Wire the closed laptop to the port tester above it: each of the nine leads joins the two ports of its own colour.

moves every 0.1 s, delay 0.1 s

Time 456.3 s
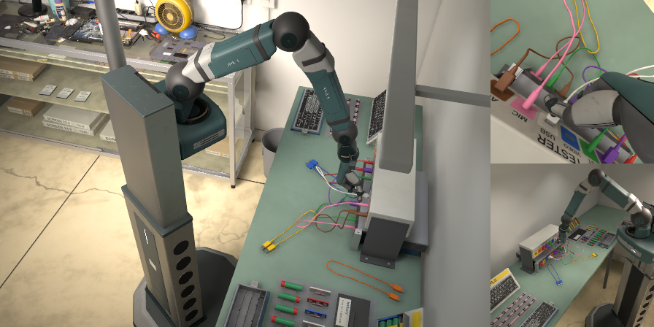C544 R598775509575562478442578523000t556549613i520551623m505540564e531645524

R499500500500500501500
hold
Rt500499500
hold
R500500499
hold
R500500499
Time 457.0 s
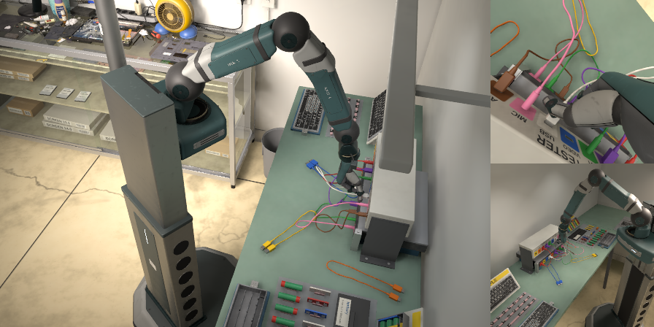C544 R598775509574563478441577523000t557548614i520551623m505540564e531645524

hold
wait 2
Rt487507502
hold
Rt487505502
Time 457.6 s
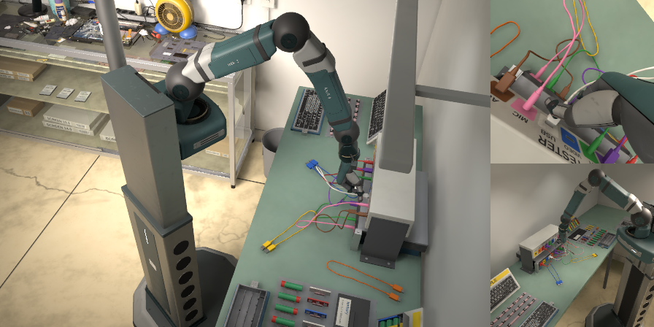C544 R598775508574563478441578523000t549551616i519552623m505540564e531645524

Rt487502502i500499500
Rt487499503
Rt487498503
Rt487500502
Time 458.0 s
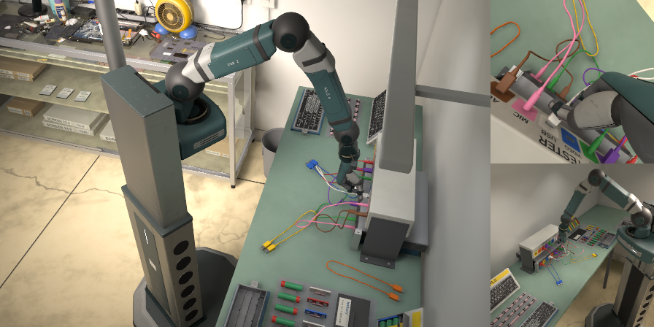C544 R598775508574563478441577523000t547550617i519552624m505540564e531644524

Rt488502501
hold
hold
R501499500501500504500
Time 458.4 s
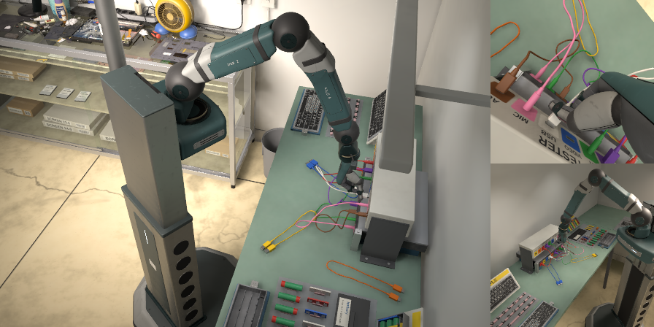C544 R598775508574563478441577523000t546550616i519552623m505540564e531644524

R501498500501500508500
R501498499502500511500
R501497499502500512500
R501497499502500512500
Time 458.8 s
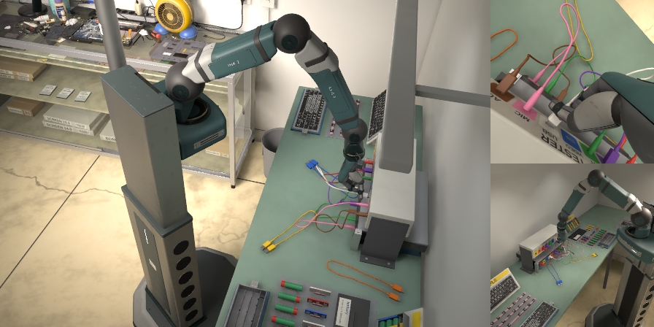C544 R598774508563575479430566526000t546550616i519553624m505540564e532646524

R501497499502500511500
hold
R500499500500500502500
hold
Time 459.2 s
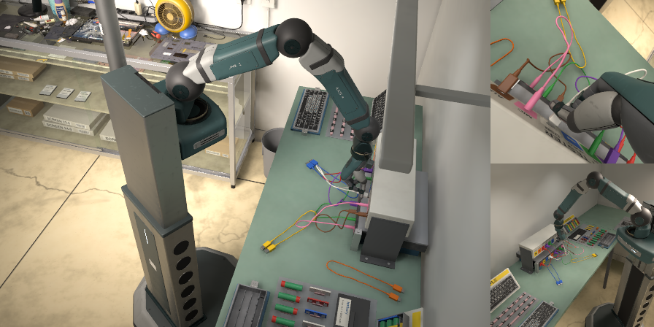C544 R598774508557580480425560527000t546551616i519553624m505540564e533648524

hold
R499499499
hold
R499500499
R499500499
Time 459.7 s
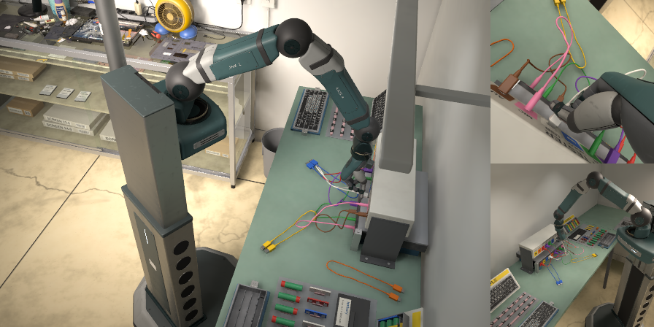C544 R598774508557580480425560526000t546551616i519553624m505540564e533648523

hold
hold
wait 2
R501499499
R503498499
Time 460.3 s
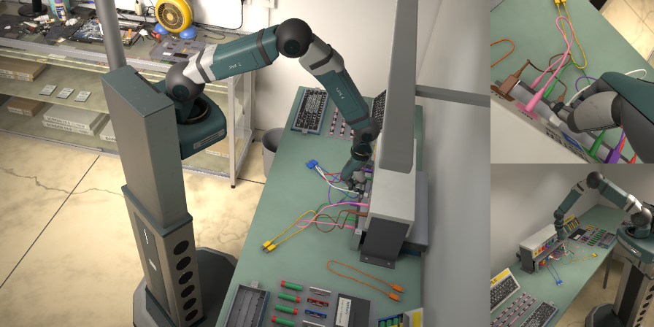C544 R598774508557580480425560527000t546550616i519553624m505540564e533648523

R504498498
R506499498500500500500
R507500498
R508499497
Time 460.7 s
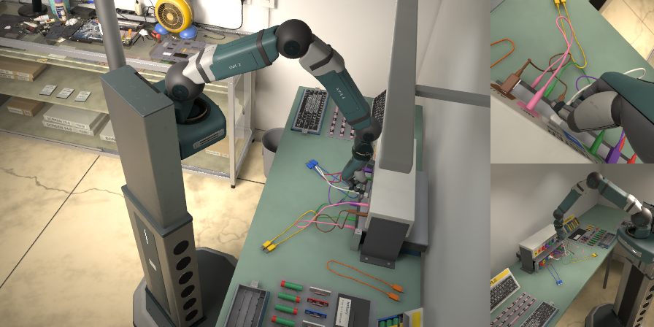C544 R599774507556580480424560527000t545553615i518555624m505540564e534649523

R509499497
R510500497
R511500496
R511499496
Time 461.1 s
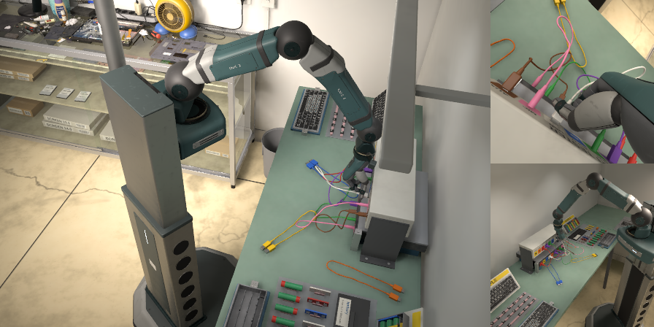C544 R599774507556580480424559527000t545556613i518558625m505540564e534650523

R511500497
R510500497
hold
hold
